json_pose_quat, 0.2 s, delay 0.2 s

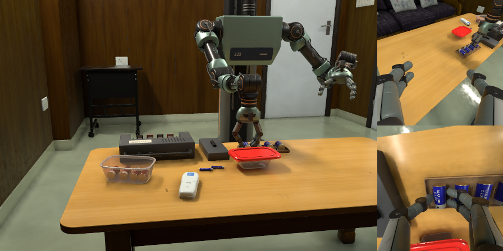R 628 -170 32, 0 0 -100, 7 100 0, 25, tips 0 -22 145, 12 21 146, -12 21 146. L 541 238 203, 63 -53 -56, -64 -77 0, 106, tips 0 62 145, 12 -61 147, -12 -61 147. Base. Camera 1843 -576 420, -96 14 -24, 14 99 0
{"right": {"position": [0.628, -0.170, 0.032], "rotation": [0.002, -0.035, -0.999, -0.001], "gripper": 0.025, "thumb": [0.000, -0.022, 0.145], "index": [0.012, 0.021, 0.146], "middle": [-0.012, 0.021, 0.146]}, "left": {"position": [0.541, 0.238, 0.203], "rotation": [0.160, 0.830, -0.303, 0.440], "gripper": 0.106, "thumb": [0.000, 0.062, 0.145], "index": [0.012, -0.061, 0.147], "middle": [-0.012, -0.061, 0.147]}, "base": [0.000, 0.000, 0.000]}

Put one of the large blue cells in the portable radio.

{"right": {"position": [0.628, -0.170, 0.027], "rotation": [0.001, -0.035, -0.999, -0.001], "gripper": 0.026, "thumb": [0.000, -0.021, 0.145], "index": [0.012, 0.019, 0.146], "middle": [-0.012, 0.019, 0.146]}, "left": {"rotation": [0.159, 0.830, -0.303, 0.440], "index": [0.012, -0.061, 0.146]}}
